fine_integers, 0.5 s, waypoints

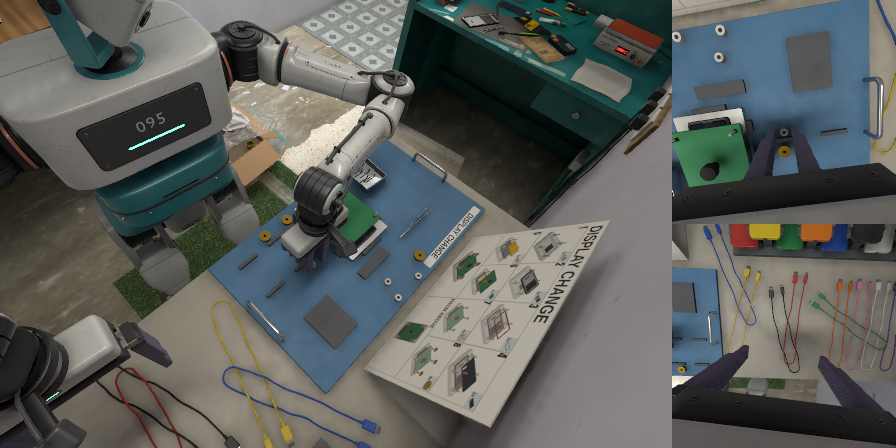R 460 -241 1059, 0 0 -100, 0 -100 0, 128. L 419 137 899, 0 1 -100, 11 -99 -1, 28. Base. Camera 661 -81 1598, -35 39 -85, 65 76 8
45973,-24144,105866,-31414,1,-10,12800,41904,13700,89891,-31311,-1712,55,2790,0,0,0

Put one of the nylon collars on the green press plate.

45971,-24145,105853,-31407,4,-7,12800,41908,13752,88433,-31410,-1861,30,2790,1,8,3
